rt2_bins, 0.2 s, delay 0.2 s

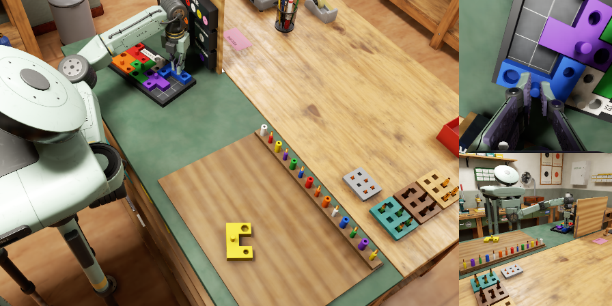R 656 364 961, 0 0 -100, -61 80 0, 12. Base. Camera 130 -726 2079, 35 48 -81, 84 -54 4

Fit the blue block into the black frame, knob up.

0 128 128 124 128 128 129 238 128 128 128
